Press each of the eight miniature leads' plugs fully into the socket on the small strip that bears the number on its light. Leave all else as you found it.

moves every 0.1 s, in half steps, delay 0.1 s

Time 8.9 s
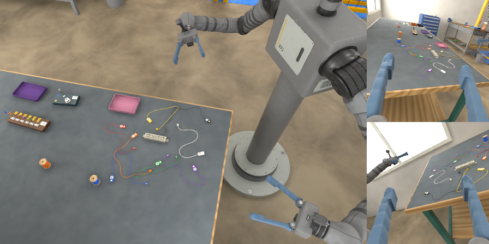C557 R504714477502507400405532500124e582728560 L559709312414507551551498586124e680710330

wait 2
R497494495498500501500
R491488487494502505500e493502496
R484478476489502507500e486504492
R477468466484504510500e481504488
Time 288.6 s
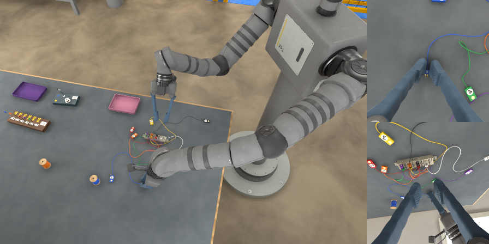C557 R474727398488583445598499478024e541719470 L456751339459591505513500599007e562663337

L518426537
L538434547
L560458550501500498500
L577492549501502498500
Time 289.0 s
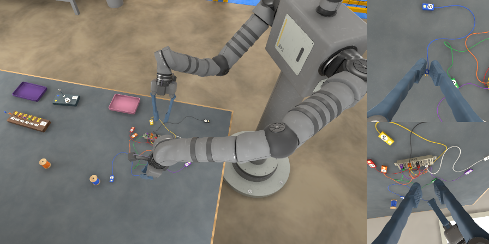C557 R474727398489583445598499479024e541719470 L461739345459591505513501599007e567651331

L585520545501508498500
L586540539501516498500e539488462
L582546533502526499500e538500464
L572544526502540499500
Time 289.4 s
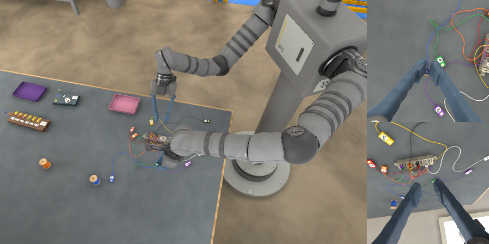C557 R474727398489583445598499479024e541719470 L476743353459591507519501598007e575647323

L561538519501554498500
L549530511501562498500
L543522505500564500500
L534516498502564501500
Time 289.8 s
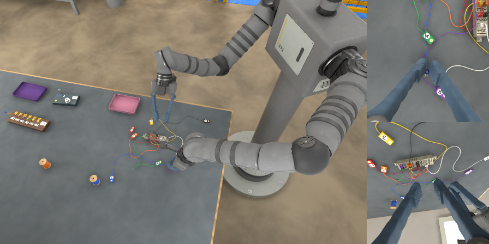C557 R474727398488583445598499478024e541719470 L487749356465591520550501587007e580652318

L529510494502566501500
L524506491501566498500
L522506490500568500500
L518504489500568500500
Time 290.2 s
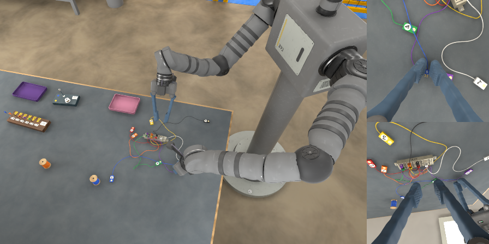C557 R474727398488583445598499478024e541719470 L492751355476591532580500560007e582658317

L517504486500568500500
L513502485500566500500
L512504481500566500500
L509504478498566499500
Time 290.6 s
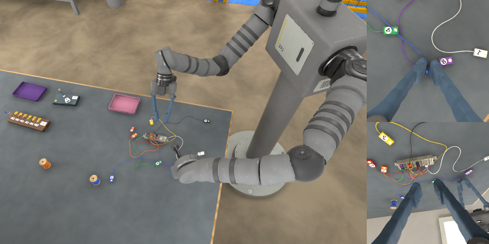C557 R474727398488583445598499478024e541719470 L495752353491591540598500522007e577661321

L506504473498566499500
L501504469498564499500
L495502467500562500500
L492500470500552500500
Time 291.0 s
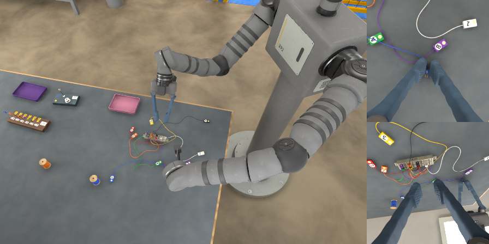C557 R474727398488583445598499478024e541719470 L496752347507591540598500481007e568664330

L492498479500538500500
L496500486498522499500
hold
hold
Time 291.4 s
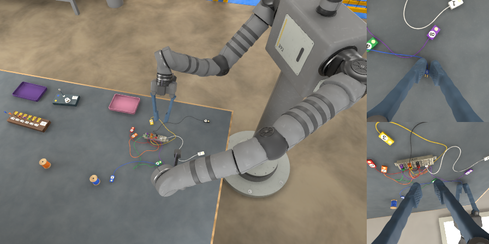C557 R474727398488583445598499478024e541719470 L495752344516591538592500460007e561667339

L500502500
hold
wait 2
L500500500500500500521
hold
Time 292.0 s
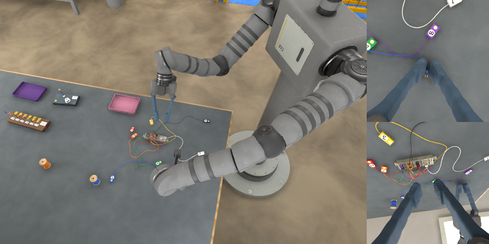C557 R474727398488583445598499478024e541719470 L495752344516591537592500460007e561667339

hold
hold
hold
hold
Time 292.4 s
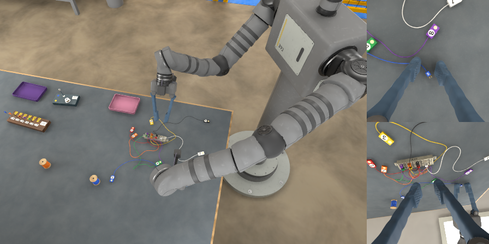C557 R474727398488583445598499478024e541719470 L495752344516591537592500460028e561667339

hold
hold
hold
L498488499500490500496
L498476499499476502500
